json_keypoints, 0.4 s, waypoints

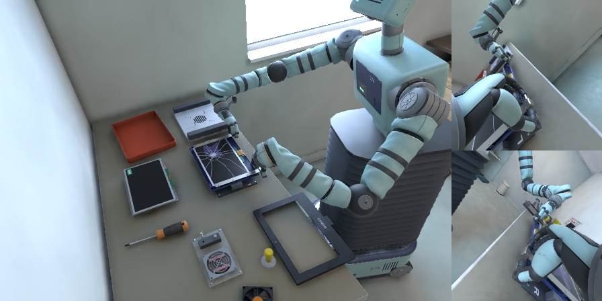R 598 -94 21, -8 28 -96, -26 92 29, 17, tips 14 18 90, 14 59 91, 5 37 62. L 535 123 21, 1 -5 -100, -28 96 -5, 17, tips 14 -18 91, 14 -59 92, 5 -37 62. Base. Camera 677 924 797, -3 -77 -64, -99 11 -8
{"right": {"points": [607.8, -127.3, 135.8, 602.7, -111.2, 15.6, 593.0, -77.2, 26.2], "thumb": [13.7, 18.5, 90.3], "index": [14.0, 59.3, 91.1], "middle": [5.3, 36.6, 62.3]}, "left": {"points": [534.0, 129.2, 141.2, 530.3, 141.2, 20.4, 540.6, 105.4, 22.2], "thumb": [13.7, -18.1, 90.7], "index": [13.9, -59.2, 91.8], "middle": [5.2, -36.7, 62.1]}, "base": [0.0, 0.0, 0.000]}

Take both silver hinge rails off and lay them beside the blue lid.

{"right": {"points": [607.8, -127.3, 135.8, 601.8, -107.8, 16.6, 594.0, -80.5, 25.2], "thumb": [14.3, 22.7, 90.3], "index": [14.7, 52.0, 91.2], "middle": [5.3, 36.6, 62.2]}, "left": {"points": [534.0, 129.2, 141.1, 530.8, 139.2, 20.4, 540.0, 107.4, 22.1], "thumb": [14.7, -22.8, 90.6], "index": [14.0, -58.9, 91.0], "middle": [4.9, -36.6, 62.8]}, "base": [0.1, 0.1, 0.000]}
